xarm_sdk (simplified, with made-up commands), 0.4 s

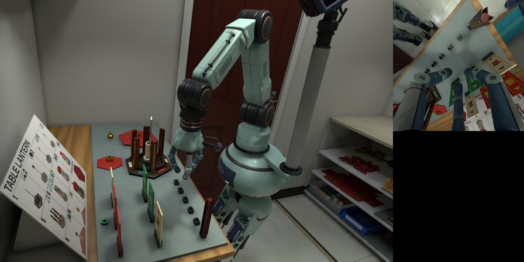R 395 224 193, 0 0 -100, 96 27 0, 29, tips 0 -22 147, 19 11 147, -20 11 147. Base. Camera 664 823 626, -40 -82 -40, -92 38 13
arm.set_servo_cartesian([394.5, 223.7, 193.2, -180.0, 0.1, 106.0])
arm.set_gripper_position(172)
arm.move_thumb(0.0, -22.5, 147.1)
arm.move_index(19.2, 11.0, 146.9)
arm.move_middle(-19.6, 11.4, 146.5)
base.move(0.0, 0.0, 0.0)

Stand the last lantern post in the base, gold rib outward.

arm.set_servo_cartesian([361.4, 303.3, 190.6, -180.3, -0.2, 116.3])
arm.move_index(19.1, 10.9, 146.9)
arm.move_middle(-19.5, 11.4, 146.6)
base.move(0.0, -0.2, 0.0)
